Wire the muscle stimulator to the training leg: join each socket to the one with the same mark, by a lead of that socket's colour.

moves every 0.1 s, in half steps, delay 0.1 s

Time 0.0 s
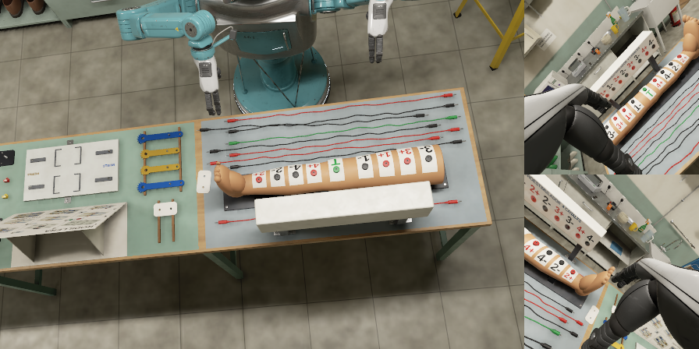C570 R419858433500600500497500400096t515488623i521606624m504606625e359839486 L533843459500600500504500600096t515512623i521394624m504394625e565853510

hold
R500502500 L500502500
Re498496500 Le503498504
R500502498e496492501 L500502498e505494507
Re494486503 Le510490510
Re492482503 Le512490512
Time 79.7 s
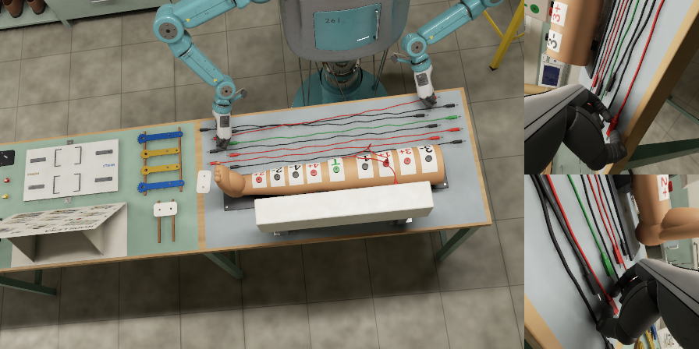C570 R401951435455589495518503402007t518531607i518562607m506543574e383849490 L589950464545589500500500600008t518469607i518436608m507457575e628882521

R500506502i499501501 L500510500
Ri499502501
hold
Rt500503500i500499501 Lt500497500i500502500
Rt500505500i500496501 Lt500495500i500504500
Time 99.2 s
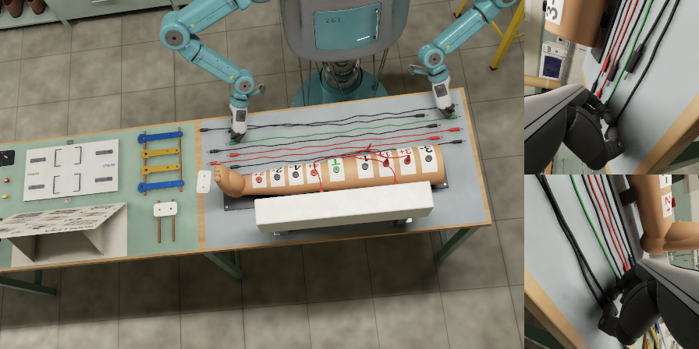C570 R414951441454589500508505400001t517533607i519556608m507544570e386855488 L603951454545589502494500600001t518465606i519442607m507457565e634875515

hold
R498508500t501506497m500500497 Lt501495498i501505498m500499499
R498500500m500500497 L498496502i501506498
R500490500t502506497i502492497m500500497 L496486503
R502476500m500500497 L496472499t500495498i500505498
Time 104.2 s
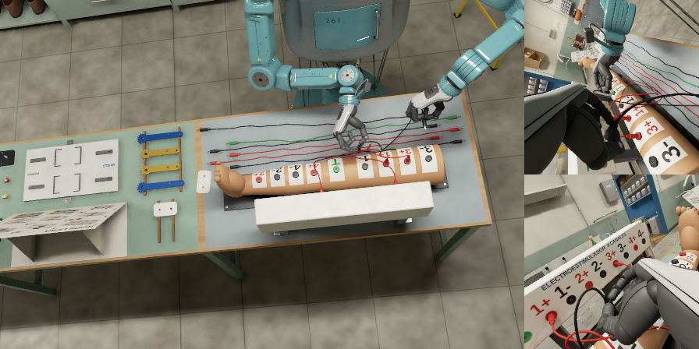C570 R522896397551536422417498444001t518533607i519555609m507544566e451894467 L567882412503592461600500507001t517465607i519442607m507455565e639849480

R515546479t500505497i501493496
R505540493t500506496m500501498
R500524500t500505497
Rt500504498i501494497
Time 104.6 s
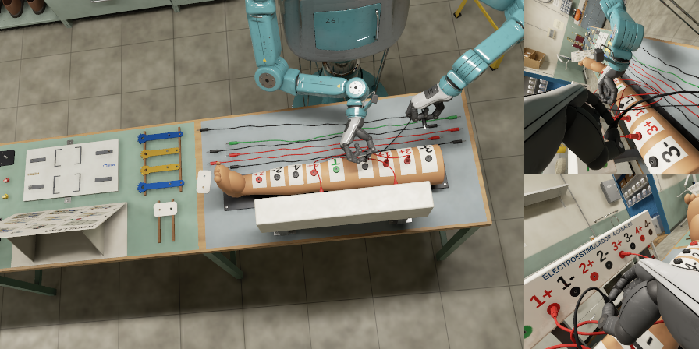C570 R526904391551534421417497445002t517533607i519555609m507545564e455894467 L567882412503592461600500507001t517465607i519442607m507455565e639849480

Rm500499501
Rm500499502
hold
R500502500
R500506500498500498500
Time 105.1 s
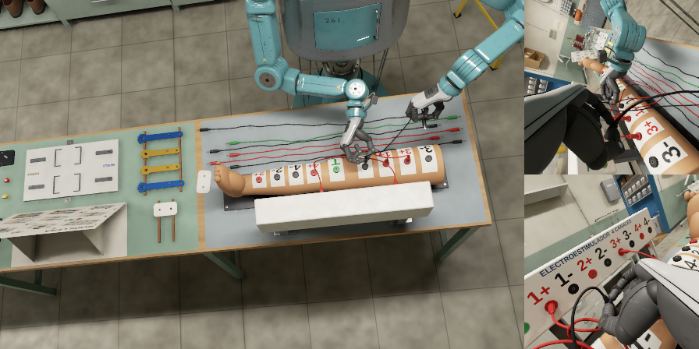C570 R526904391552534421417498444001t517533607i518555609m507544565e455894467 L567882412503592461600500507001t517465607i519442607m507455565e639849480

R500512498495500497500
R497514496
R499512496
R499510496
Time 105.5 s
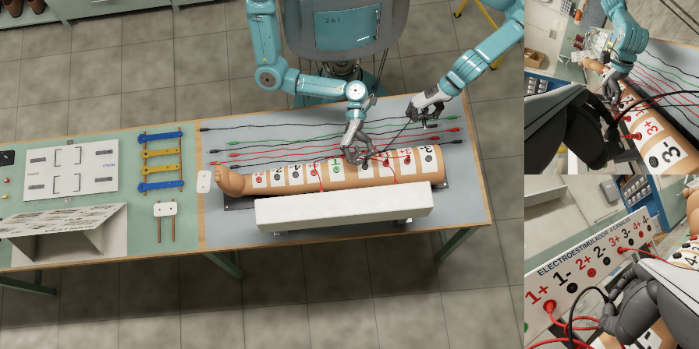C570 R526906391552531421417498445001t517533607i518555609m507544565e455894468 L567882412503592461600500507001t517465607i519442607m507455565e639849480

R499510496
R500510498
R500510500e499498496
hold
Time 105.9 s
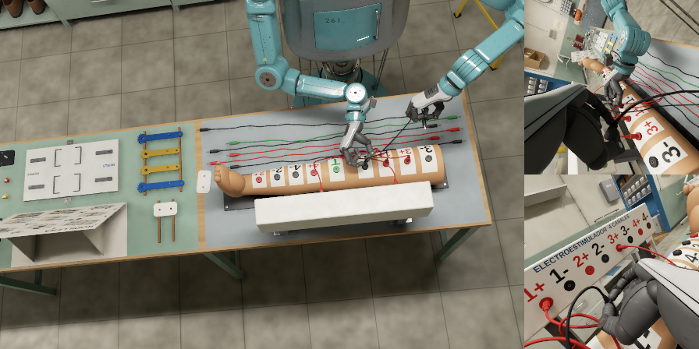C570 R526909390552531421417498445001t517533607i518555609m507544565e456894468 L567882412503592461600500507001t517465607i519442607m507455565e639849480

R500504500
hold
hold
R500502500t501506497i502493496
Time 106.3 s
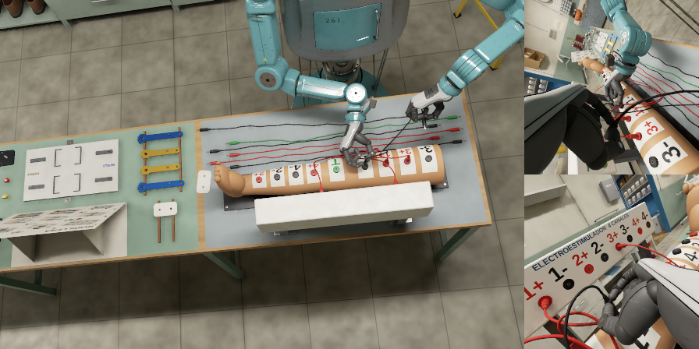C570 R526909390552532421417498445001t518533607i519555609m507544565e455894467 L567882412503592461600500507001t517465607i519442607m507455565e639849480

R500504500t501508495i502490494
R502508500m500500499
R502508500t500507496i501491495m500501498
R502508500t500509495
R500508500t500510495i502489494
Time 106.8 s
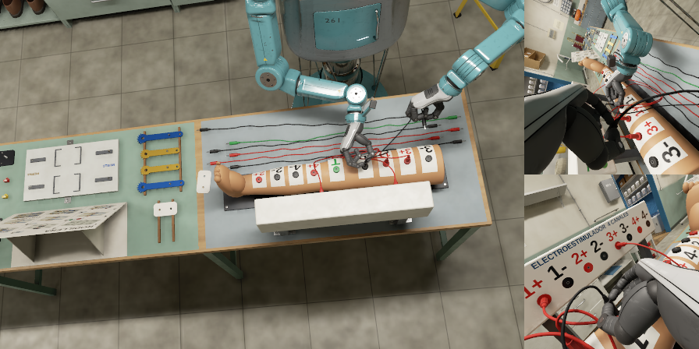C570 R526910390552531421417498445001t518533607i519555609m507545564e456894468 L567882412503592461600500507001t517465607i519442607m507455565e639849480

Rt500511494i502488493
Rt501512494i503487492
Rt500513493i502486491
hold
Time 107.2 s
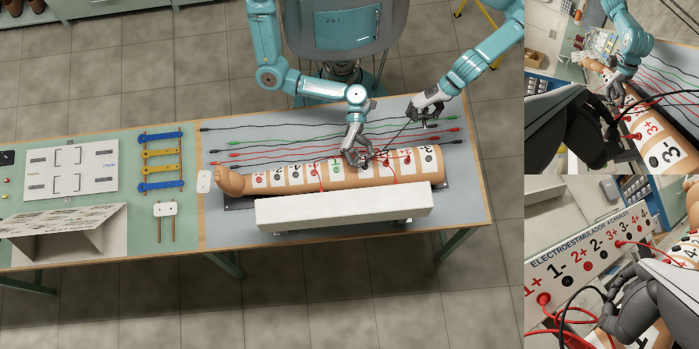C570 R526911390552531421417498444001t518533607i520554609m507545563e456894468 L567882412503592461600500507001t517465607i519442607m507455565e639849480

hold
hold
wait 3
R500502500t501512493i503488491
R502500500t500507496i501495495m500498503
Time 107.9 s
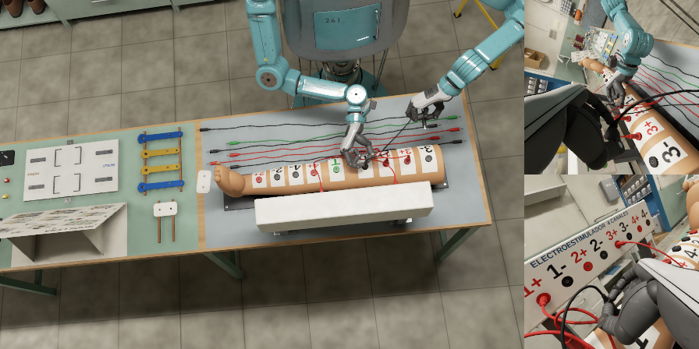C570 R526911390552531421417498444001t518533607i518555610m507545563e456894468 L567882412503592461600500507001t517465607i519442607m507455565e639849480

Rt500501499i500504498m500497506
R500498500t499498499i499507498m499499510
R500490500t499497501i499507499
R500484498t499502499i500498499
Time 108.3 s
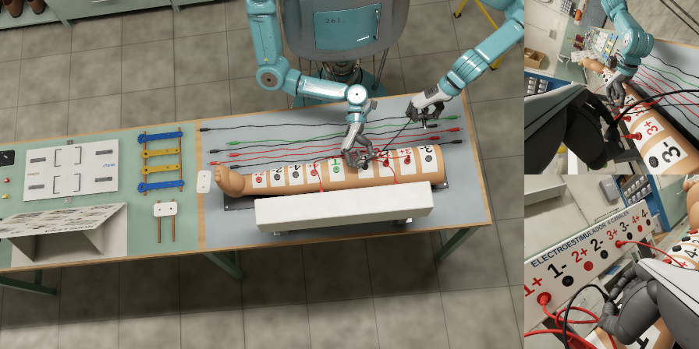C570 R527911390552532421417498444001t518534606i518558608m507543569e456894468 L567882412503592461600500507001t517465607i519442607m507455565e639849480

R501484496t501509497i502490497m500501500
R501488496t502515493i503484493m500500497
R502496498t502516492i503485492
R500502500t501510495i501491495m500500497
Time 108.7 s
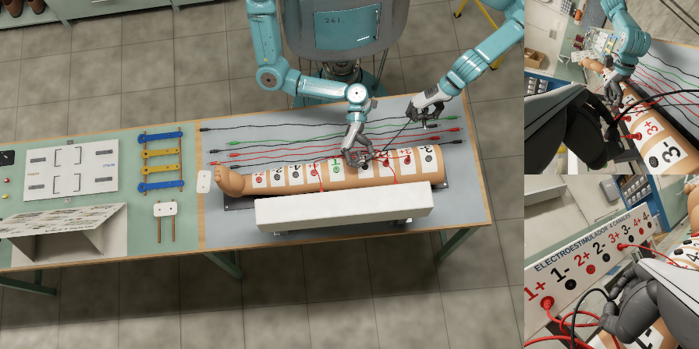C570 R527908390552532421417498445000t518537605i519555606m506544572e456894467 L567882412503592461600500507001t517465607i519442607m507455565e639849480

R500506502t500504498i500496498m500500497
R500512502m500500497
R500516502t500506497i501494497m500500497 Lt501497499
R498520502t500508496i501492496m500500497
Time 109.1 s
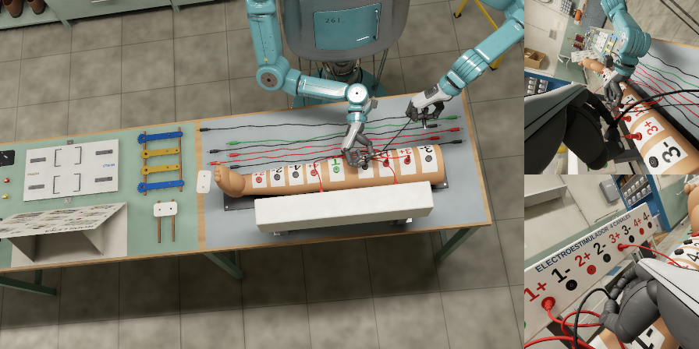C570 R527908390552531420417498445000t519538605i519554606m506544568e457894467 L567882412503592461600500507001t517465607i519442607m507455565e639849480

R499522504t501510496i502491496m500500497
R499524506t501511495i502490495m500500497
R499522504t501513493i502488493m500501498
R496518501t500514492i501487492m500501498
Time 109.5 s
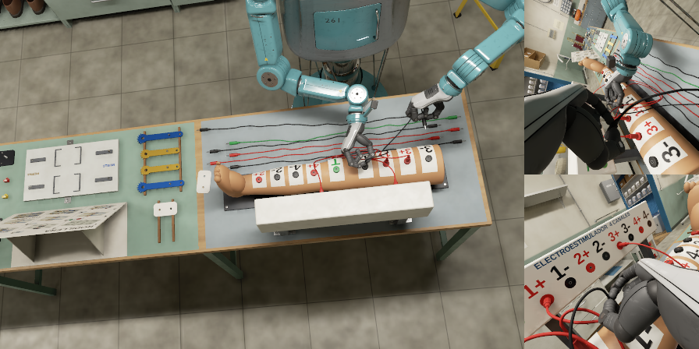C570 R527910390552531420417497445000t520539605i521554607m506544564e457894468 L567882412503592461600500507001t518465607i519443607m507455565e639849480

hold
hold
hold
R498512502i503487493
